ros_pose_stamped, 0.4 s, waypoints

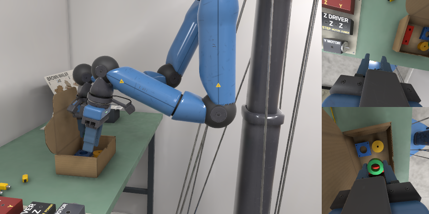R 477 18 115, 0 -15 -99, -100 -3 0, 44. L 388 225 161, 21 1 -98, 2 -100 0, 35. Base. Camera 73 984 478, 14 -96 -24, -99 -15 3
right_pose: {position: {x: 0.4770, y: 0.0180, z: 0.1154}, orientation: {x: 0.715, y: -0.696, z: 0.051, w: 0.052}}
right_gripper: {position: 0.0438}
left_pose: {position: {x: 0.3881, y: 0.2246, z: 0.1610}, orientation: {x: -0.994, y: -0.012, z: -0.105, w: 0.003}}
left_gripper: {position: 0.0347}
base: {forward: 0.0000, left: 0.0000, turn_left: 0.000}

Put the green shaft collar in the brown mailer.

right_pose: {position: {x: 0.4784, y: 0.0317, z: 0.0343}, orientation: {x: 0.712, y: -0.699, z: 0.048, w: 0.046}}
right_gripper: {position: 0.0338}
left_pose: {position: {x: 0.3879, y: 0.2244, z: 0.1611}, orientation: {x: -0.994, y: -0.012, z: -0.105, w: 0.002}}
base: {forward: 0.0000, left: -0.0001, turn_left: 0.000}
